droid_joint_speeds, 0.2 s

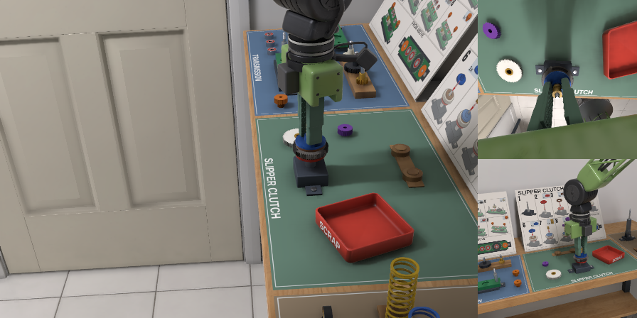R joints -7 45 87 0 48 -164, 950 116 66, 0 0 -100, -16 -99 0, 17. Torso joints 568. Camera 512 -548 534, 36 77 -53, 89 -46 -6

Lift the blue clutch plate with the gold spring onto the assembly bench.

[0.00, -0.08, -0.06, 0.00, 0.14, 0.00, 0.93, 0.001]
